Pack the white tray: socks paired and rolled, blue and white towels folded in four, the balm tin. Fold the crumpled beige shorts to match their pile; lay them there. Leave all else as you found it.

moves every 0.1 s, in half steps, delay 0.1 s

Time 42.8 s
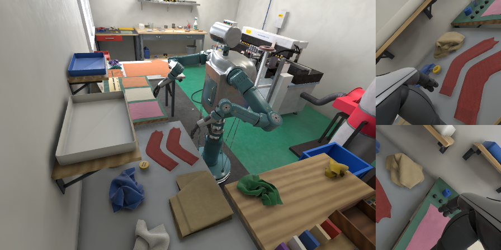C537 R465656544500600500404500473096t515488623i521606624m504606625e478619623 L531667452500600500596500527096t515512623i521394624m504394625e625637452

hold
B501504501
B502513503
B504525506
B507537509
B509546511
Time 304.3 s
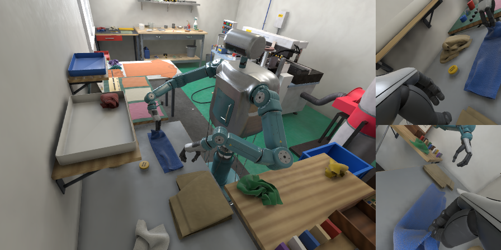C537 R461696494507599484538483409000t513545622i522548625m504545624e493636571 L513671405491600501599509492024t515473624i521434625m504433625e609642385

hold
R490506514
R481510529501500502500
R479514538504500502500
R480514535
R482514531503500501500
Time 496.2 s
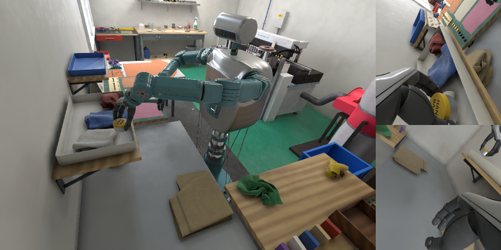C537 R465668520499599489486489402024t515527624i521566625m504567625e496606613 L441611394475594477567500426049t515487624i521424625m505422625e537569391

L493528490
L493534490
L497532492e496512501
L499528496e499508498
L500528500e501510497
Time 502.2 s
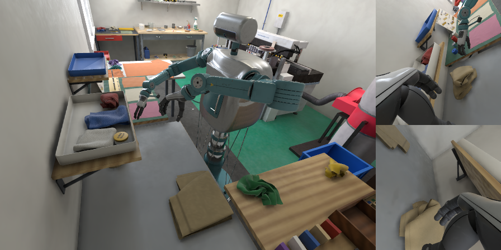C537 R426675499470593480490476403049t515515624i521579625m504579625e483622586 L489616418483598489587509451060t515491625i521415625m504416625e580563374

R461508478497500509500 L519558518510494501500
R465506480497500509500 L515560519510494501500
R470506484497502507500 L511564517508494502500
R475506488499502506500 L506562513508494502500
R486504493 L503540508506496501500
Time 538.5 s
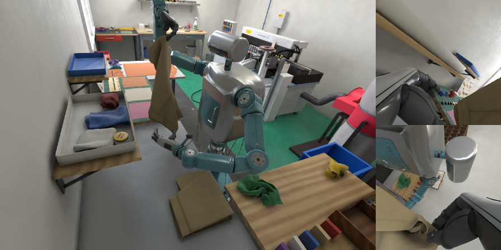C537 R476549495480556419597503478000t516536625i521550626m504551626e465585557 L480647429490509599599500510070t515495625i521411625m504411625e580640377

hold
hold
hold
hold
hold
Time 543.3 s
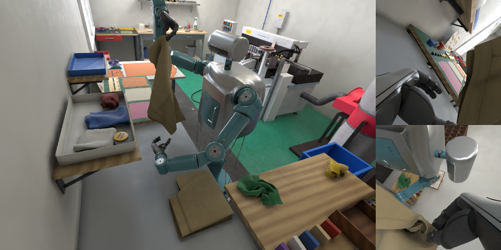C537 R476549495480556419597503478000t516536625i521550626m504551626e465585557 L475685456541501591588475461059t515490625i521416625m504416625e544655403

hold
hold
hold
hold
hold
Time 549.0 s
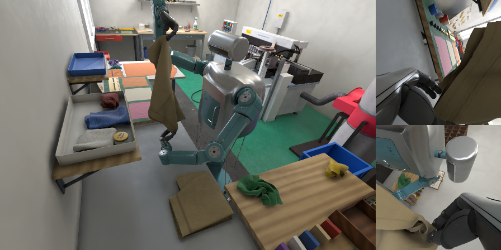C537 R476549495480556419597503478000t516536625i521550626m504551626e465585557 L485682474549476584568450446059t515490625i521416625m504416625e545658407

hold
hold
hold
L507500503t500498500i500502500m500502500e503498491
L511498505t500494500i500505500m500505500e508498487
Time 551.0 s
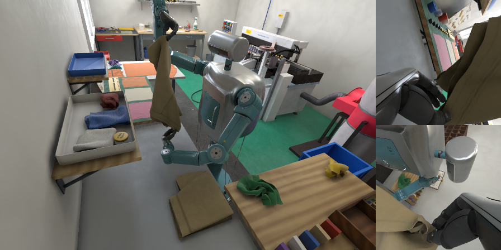C537 R476549495480556419597503478000t516536625i521550626m504551626e465585557 L488682475549476584568450446013t515469625i521441626m504440625e548658404

Lt500494500i500506500m500505500
Lt500494500i500506500m500505500
Lt500494500i500506500m500505500
Lt500494500i500507499m500505500
Lt500493499i500506498m500505500
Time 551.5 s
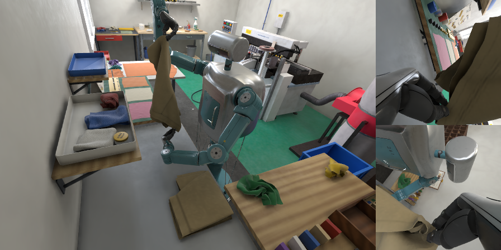C537 R476549495480556419597503478000t516536625i521550626m504551626e465585557 L488682475549476584568450446000t515461625i521448626m504447625e548658404

Lt500492499m500505500
Lt500495499m500500499
Lt502482494i499510496m500504498
Lt504472488i498515493m500508496
Lt506464482i497520489m501511494
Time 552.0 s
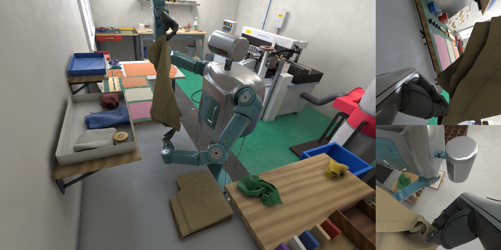C537 R476549495480556419597503478000t516536625i521550626m504551626e465585557 L488682475549476584568450446000t512458625i521455624m504451625e548658404

Lt507466483
hold
hold
hold
hold
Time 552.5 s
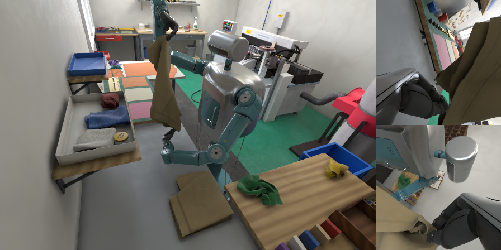C537 R476549495480556419597503478000t516536625i521550626m504551626e465585557 L488682475549476584568450446000t512455624i521456624m505449626e548658404

hold
hold
hold
hold
hold
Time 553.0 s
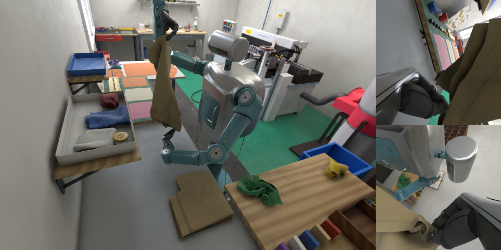C537 R476549495480556419597503478000t516536625i521550626m504551626e465585557 L488682475549476584568450446000t512455624i521456624m505449626e548658404

hold
hold
hold
hold
hold
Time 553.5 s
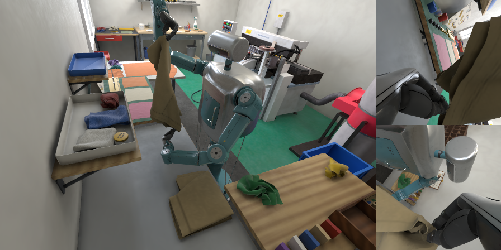C537 R476549495480556419597503478000t516536625i521550626m504551626e465585557 L488682475549476584568450446000t512455624i521456624m505449626e548658404

hold
hold
hold
hold
hold
hold
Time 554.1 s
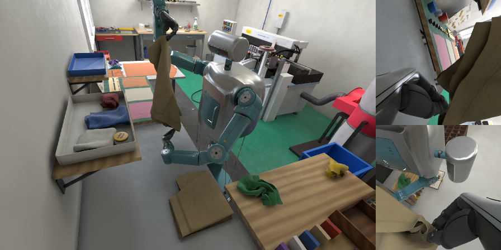C537 R476549495480556419597503478000t516536625i521550626m504551626e465585557 L488682475549476584568450446000t512455624i521456624m505449626e548658404

hold
hold
hold
hold
hold
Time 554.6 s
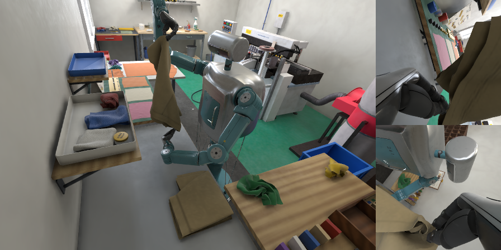C537 R476549495480556419597503478000t516536625i521550626m504551626e465585557 L488682475549476584568450446000t512455624i521456624m505449626e548658404

hold
hold
hold
hold
hold
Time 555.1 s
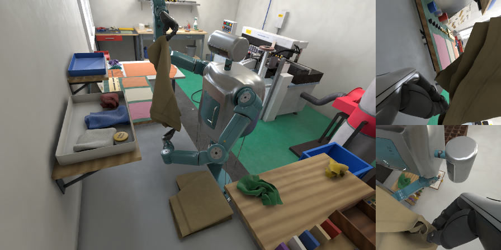C537 R476549495480556419597503478000t516536625i521550626m504551626e465585557 L488682475549476584568450446000t512455624i521456624m505449626e548658404

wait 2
L483506478t507470485i497517491
L466512455t505485493i499504498m499501498
L460514447t503511500i502482503m499487501
R500500500 L467512450t503528500i502470502m499474500
R502500499 L476508453t504527501i502470501m500477501
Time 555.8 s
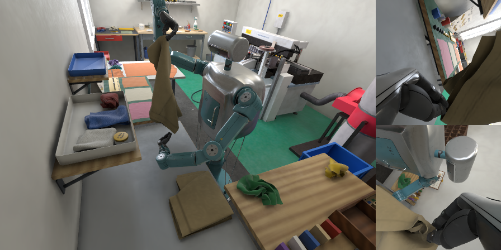C537 R476549495480556419597503478000t516536625i521550626m504551626e465585557 L481685465549476584568450446011t514465624i522441626m504437626e540656408

L489504457499500503500t501521500i499481499m500486499
R501500497 L498500461493498514500i498491499m500493499
R501500497 L507496460486496526500
R502500496 L511492459483496533500
L511490459484496534500e536486450
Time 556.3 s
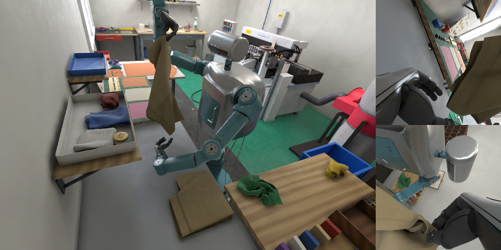C537 R476549494480556419597503478000t516536625i521550626m504551626e465585557 L481685454550491586577458452050t515485624i521421625m504421625e542653403

R501502497 L512490461484496534500e536484452
R501502497502500499500 L514488460484496534500
R502502496 L516488458483496533500
R501502494 L513486458483496533500
R501502494 L514486460484496534500
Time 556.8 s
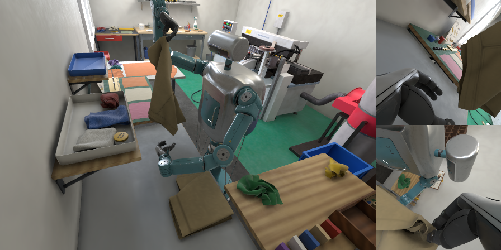C537 R476550493480556420597502478000t516536625i521550626m504551626e465585556 L484683443545520587589477460050t515486624i521420625m504420625e553650391

R501504494 L514486460484496534500
R502504492502502499500 L515486461483496533500
R501504490 L516484463483496533500
R501504490 L515484464484496534500
R501506490 L516486466484496534500
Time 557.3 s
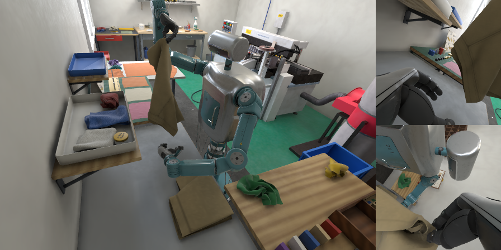C537 R476551491480557421597502477000t516536625i521550626m504551626e465586555 L488680433531546584594501465050t515486624i521420625m504420625e565646383

R501506490 L515486468483496533500e544482476
R499508488502500499500 L513486470483496533500
R499508488 L515488471484496534500
R499508488 L514488474484496534500
R501508487 L513488477483496533500
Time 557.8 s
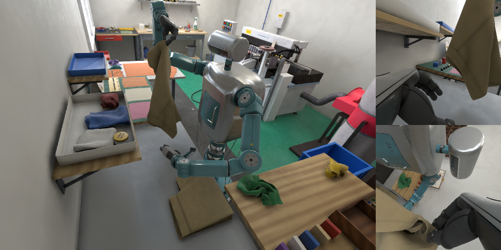C537 R476553488480558421597502477000t516536625i521550626m504551626e465587554 L491677425512563577592522467050t515486624i521420625m504420625e575643379

R500510486 L511490481482498531500
R499510484502500499500 L511492483482502524500
R499510484 L509492485482504512500
R501510483 L509492485481506508500
R501512483 L510492486480508506500
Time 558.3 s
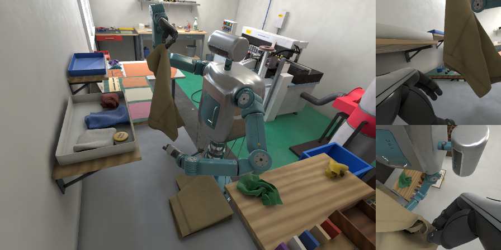C537 R476556484480559422597501477000t516536625i521550626m504551626e464589551 L493675420498578563585535460050t515486624i521420625m504420625e584639376

R500512481 L511492488480508506500
R498512482502502499500 L511492488480506506500
R500512481 L511492488481506508500
R501514480 L512492490481508508500
R500514478 L513492491480508506500
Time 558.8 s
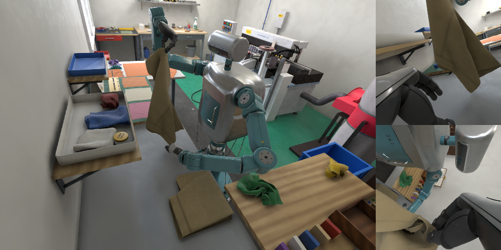C537 R476560479480560422597501476000t516536625i521550626m504551626e464592549 L496673416496588548580532448050t515486624i521420625m504420625e586634374

R498514479 L513494491480506506500
R498514479502500499500 L512494492480506506500
R500516478 L513494494480506506500
R499516477 L513494494481508508500
R499516477 L512494497481508508500
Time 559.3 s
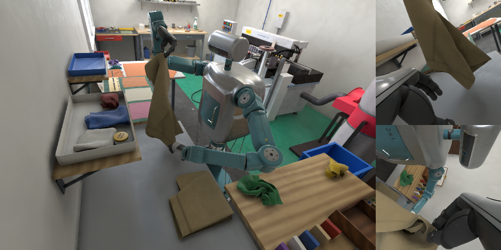C537 R476565473480561423597501476000t516536625i521550626m504551626e464594546 L499672413493595531574526438050t515486624i521420625m504420625e589629372

R499516477502500499500 L513494498480506506500
R501516476 L512494499480506506500
R500516474 L512494499481506508500
R498516475 L511496502481506508500
R500510486 L508498502488504503500
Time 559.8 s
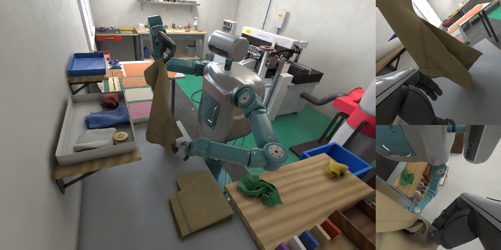C537 R475569466481561423597500476000t516536625i521550626m504551626e464597542 L502671412488598514569518430050t515486624i521420625m504420625e592625371

hold
R500500500
hold
hold
hold
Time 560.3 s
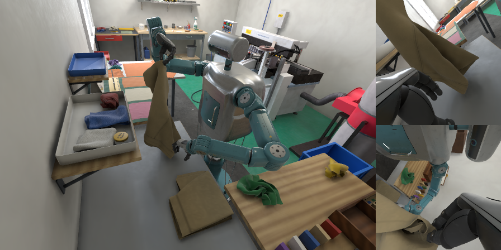C537 R475570465481561423597500476000t516536625i521550626m504551626e464597542 L503671412488599512569517429050t515486624i521420625m504420625e592624371

R501498502
hold
hold
hold
hold
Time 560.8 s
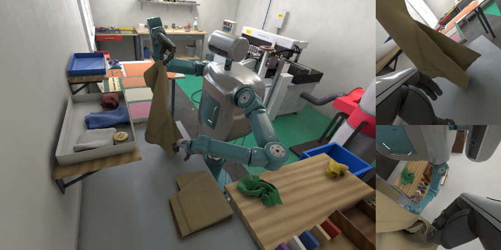C537 R475570465481561423597500476000t516536625i521550626m504551626e464597542 L503671412488599512569517429050t515486624i521420625m504420625e592624371

hold
R495508503502502499500
R490516507
R487520509501502497500
R485520510501502497500
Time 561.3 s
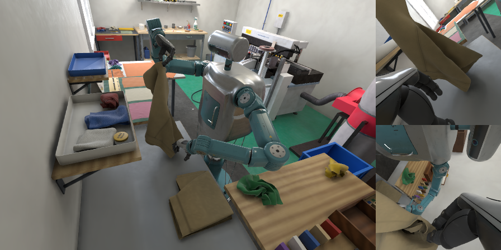C537 R474573466480562424597499475000t516536625i521550626m504551626e464599543 L503671412488598512569517429050t515486624i521420625m504420625e592624371

R484522513503500498500
R484522513503500498500
R484524513
R483524514501502497500e497516521
R482526517502504496500
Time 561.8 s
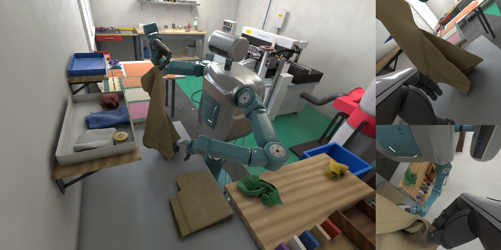C537 R469579470481564425596497474000t516536625i521550626m504551626e463604547 L503671412488598512569517429050t515486624i521420625m504420625e592624371

R481526518502504496500
R479526519502504496500
R476528521502506496500
R477528523502506496500
R476528525501504497500
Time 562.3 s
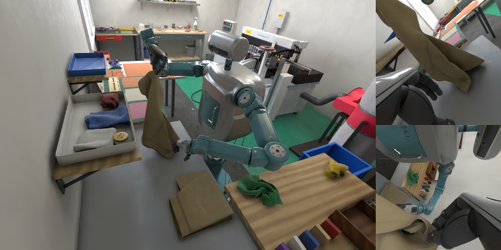C537 R463587475480566428595494469000t516536625i521550626m504551626e463610553 L503671412488598512569517429050t515486624i521420625m504420625e592624371

R474530527501504494500
R474532527501506494500
R474532527502506496500
R474532527502504496500
R475532524502504496500
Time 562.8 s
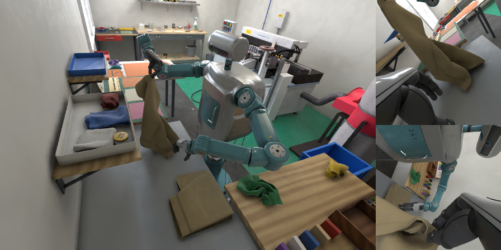C537 R456595482480568429593491465000t516536625i521550626m504551626e464617560 L503671412488598512569517429050t515486624i521420625m504420625e592624371

R477532523502506496500
R478532522502506496500
R480532520501506494500
R481534518501506494500
R481534515501508494500
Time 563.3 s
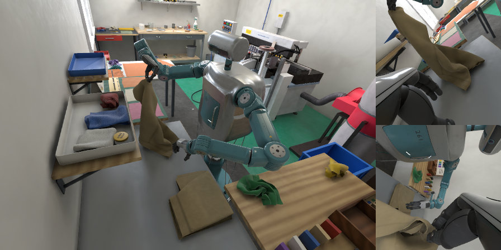C537 R451604487480570431591487460000t516536625i521550626m504551626e465621565 L503671412488598512569517429050t515486624i521420625m504420625e592624371

R483534514503510493500
R484536513502510492500
R484536513502510492500
R484536513501510494500
R484536513501510494500
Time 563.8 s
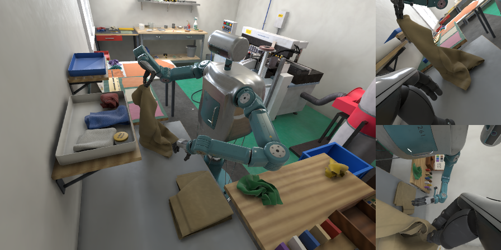C537 R446614491478572434586482452000t516536625i521550626m504551626e468628571 L503671412488598512569517429050t515486624i521420625m504420625e592624371

R486538512502508492500
R488538510502508492500e512516521
R488534508501510494500
R493522504
hold
